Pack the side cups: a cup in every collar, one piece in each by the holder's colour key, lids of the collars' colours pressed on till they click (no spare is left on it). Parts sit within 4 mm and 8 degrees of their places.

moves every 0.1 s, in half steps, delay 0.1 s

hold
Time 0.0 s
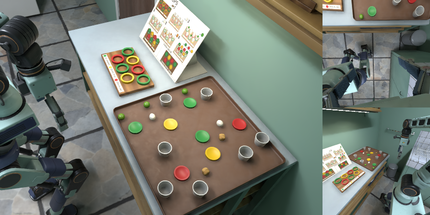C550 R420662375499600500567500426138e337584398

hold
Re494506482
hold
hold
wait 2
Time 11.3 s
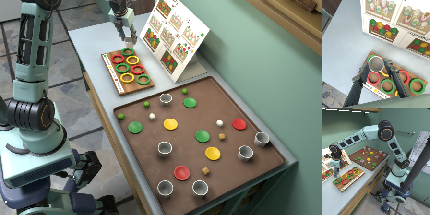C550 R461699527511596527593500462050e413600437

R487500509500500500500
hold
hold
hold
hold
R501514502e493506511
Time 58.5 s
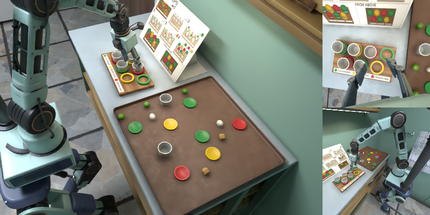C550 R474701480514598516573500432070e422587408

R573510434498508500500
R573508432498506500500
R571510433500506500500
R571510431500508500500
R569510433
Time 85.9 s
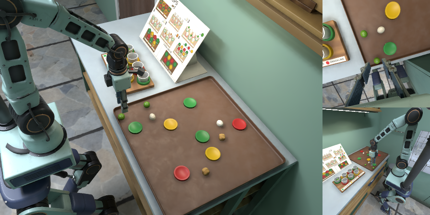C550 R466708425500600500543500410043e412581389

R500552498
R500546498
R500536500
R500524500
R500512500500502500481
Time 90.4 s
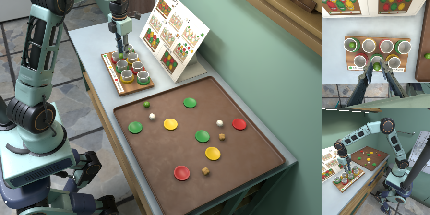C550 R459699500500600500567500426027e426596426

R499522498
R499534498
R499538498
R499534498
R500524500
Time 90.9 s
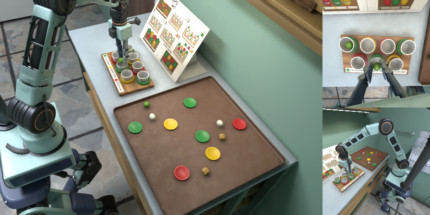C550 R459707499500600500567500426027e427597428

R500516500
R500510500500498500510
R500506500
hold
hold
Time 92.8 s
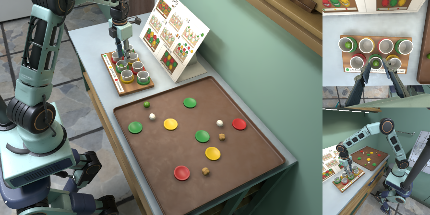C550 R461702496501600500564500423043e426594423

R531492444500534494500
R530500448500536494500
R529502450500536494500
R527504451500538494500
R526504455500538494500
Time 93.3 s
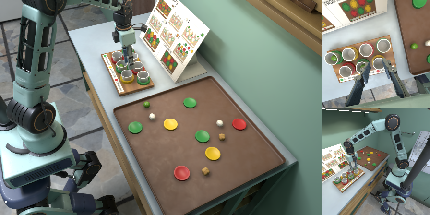C550 R469701481506600499536497407043e423590416

R523504456500536494500
R523504456500536494500
R523506456500536494500
R525504457500536494500
R525504457500536494500
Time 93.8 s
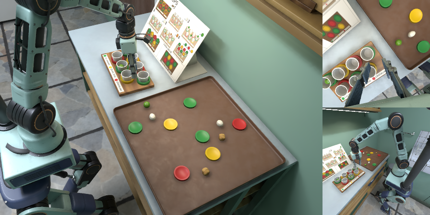C550 R475702469511599497502496400043e421588413

R524506455500538494500
R524504455500536494500
R526504455500536494500
R527504451501536494500
R527506449500536494500
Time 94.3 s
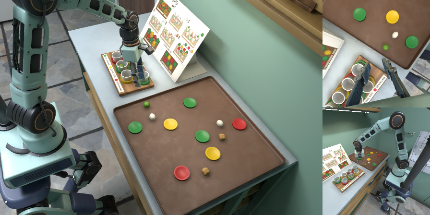C550 R482704457515599492467498406043e420587410

R527506451500534494500
R526506455500528494500
R523504458499520496500
R520502464500512498500
R512502476500506500500
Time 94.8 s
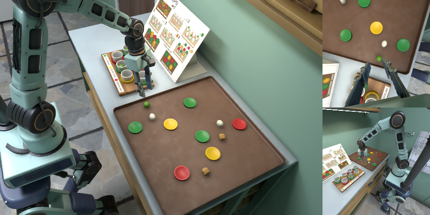C550 R489705444517598488444500417043e421586408

R507502487
hold
hold
hold
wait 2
R500514498
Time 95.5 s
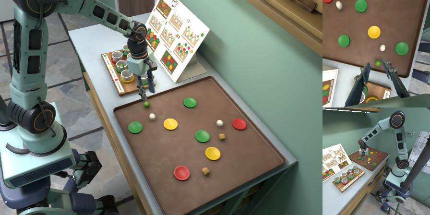C550 R491705442517598488443500418043e421586408

R500530498
R499544498
R499550498
R500548498
R500536498500500498500
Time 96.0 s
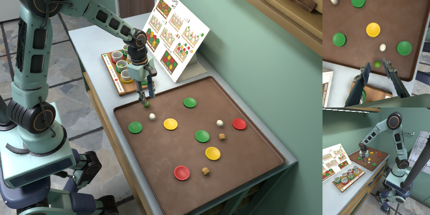C550 R490716441516598488443499418043e425589414

R500522500
R500512500500500500481
hold
R500504500
hold
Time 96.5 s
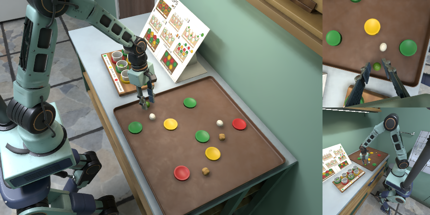C550 R491720441517598488443500418030e427591416

hold
hold
R500480500
R500458502
R499436506500494500500
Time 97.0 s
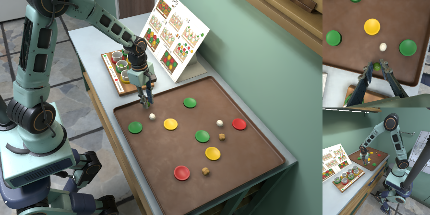C550 R491717442517598488443500418026e425589413

R498424518500488500500
R494426546500478500500
R490438574500470500500
R487462594500466500500
R486482604500464500500
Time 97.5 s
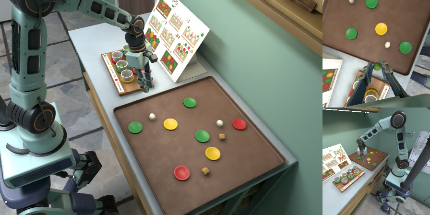C550 R489699453519598492459500409026e420586409

R485496599500468500500
R487500585500474500500
R491500566500482500500
R493500552500490500500
R494500532
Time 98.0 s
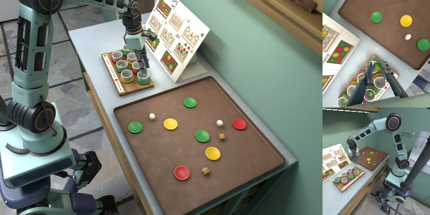C550 R486698476520598495482499402026e422591419

R498498516502498500500
hold
hold
hold
hold
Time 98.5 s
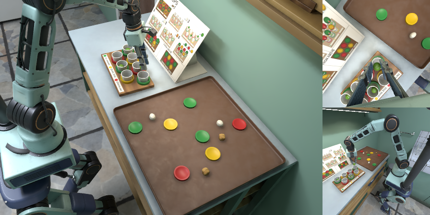C550 R485698479520598496483500401026e423591420

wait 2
R500512498
R500526498
R500536498
R500540498
R500536498
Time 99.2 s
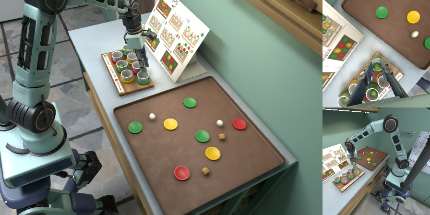C550 R485704479520598496483500401026e424593422

R500528500
R498518500
R498510500500500500510
R500504500
hold
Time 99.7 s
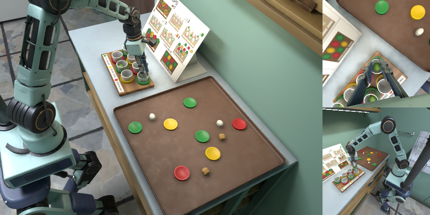C550 R485709479520598496483500401028e425594424

hold
R500500500
hold
hold
hold
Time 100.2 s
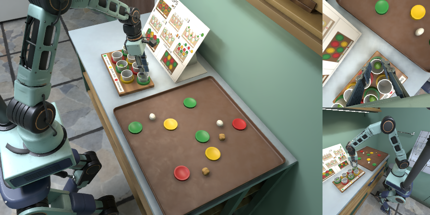C550 R485709479520598496483500401036e425594424

hold
hold
R500480498
R505462495500500500508
R527454482500496498500
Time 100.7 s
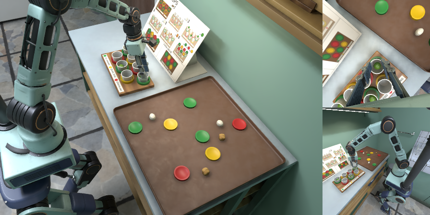C550 R485707479520598496483500401036e424593422

R550462467500492500500
R570476454500488500500
R580492444500482500500
R585502441500478500500
R586506439500476500500
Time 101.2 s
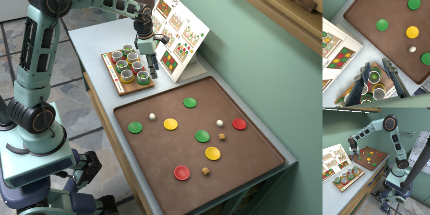C550 R502700467521598499495500400044e431592415

R585508441498476500500
R587508442499476498500
R585508441500474498500
R586506439500474500500
R585506441500474500500
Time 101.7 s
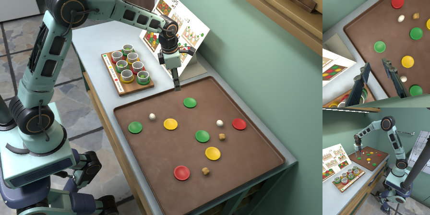C550 R525702451520598504519500402044e444596409

R585508441500474500500
R585508441499474498500
R586508439499474498500
R585508441500476498500
R585508441500478500500
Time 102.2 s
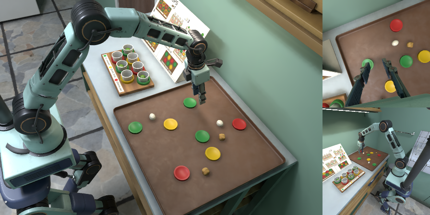C550 R549704435518598508542500409044e461605401

R577508447500482500500
R568508453500486498500
R553504462500492498500
R540502473500496498500
R524502486
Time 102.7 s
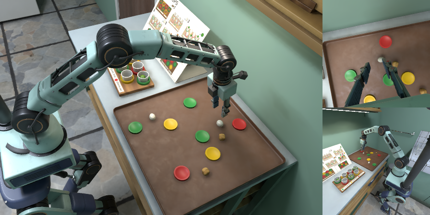C550 R567705422517598511554500416044e473616395

R512502493
R505500497
hold
hold
hold
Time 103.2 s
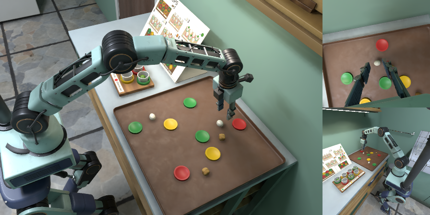C550 R569705420517598511554500416044e474617394

hold
R500514500500498500500
R500530500500496500500
R500548500500494500500
R498554500500492500500
R499550498
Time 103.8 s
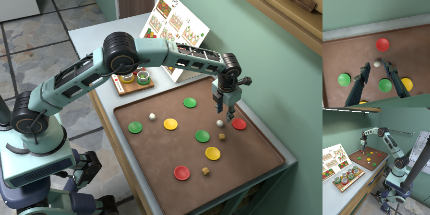C550 R569713421517598512557500418044e476620394

R500536498
R500524500
R500512500500500500482
R500506500
hold
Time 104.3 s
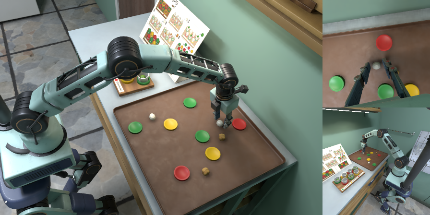C550 R569720420517598512558500419040e477622394

hold
hold
hold
R500480500500500500496
R500456502
R495432505
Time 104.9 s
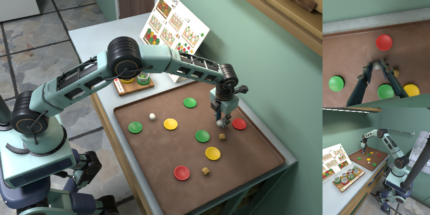C550 R569718420517598512558500419030e476621394

R486422513500502500500
R465424532
R444438552500504500500
R429462567500504500500
R422482573500504502500
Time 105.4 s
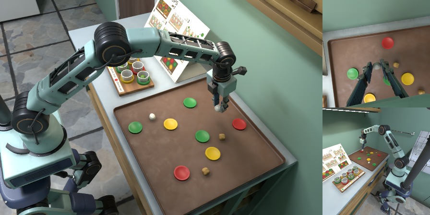C550 R560699429518598512556500417030e465608398

R419496574500504502500
R417498576500504502500
R419500574500504502500
R421500575500506502500
R419500576502506500500
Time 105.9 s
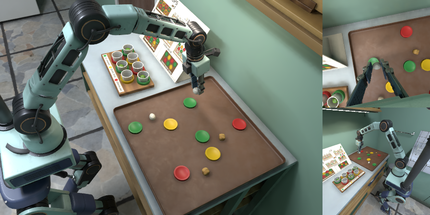C550 R538698449518598510553499415030e451599406

R419498574502504500500
R418500572500504502500
R419500576500504502500
R419500576500504500500
R417500576502506500500
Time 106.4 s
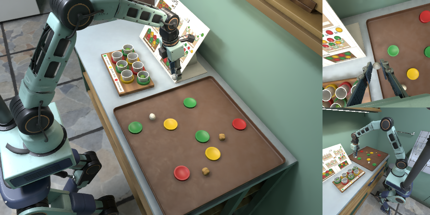C550 R516698470519598510549499413030e440595413

R417500574
R419500576501504502500
R419500576500504502500
R419500574500504502500
R417500576502504500500
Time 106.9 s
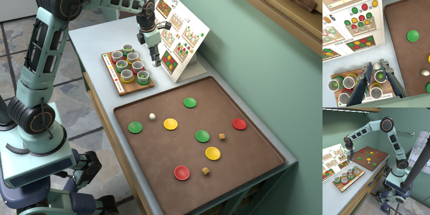C550 R493698490518598509545500411030e431595421

R419500574502504500500
R425500570
R435500560500502500500
R449500547
R462500536
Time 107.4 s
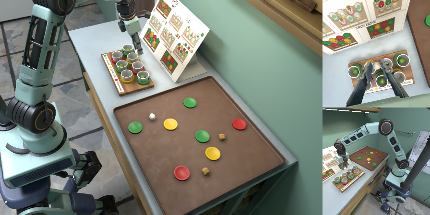C550 R473698509519598508542500409030e425598430

R478502521
R489500512
hold
hold
hold
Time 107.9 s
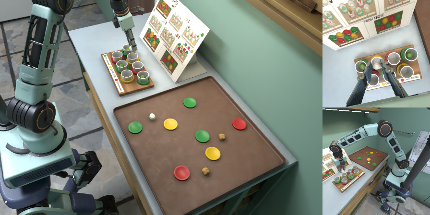C550 R469698513519598509542500409030e424599432

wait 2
R500512500
R502524500
R502534500
R500536500
R500534500
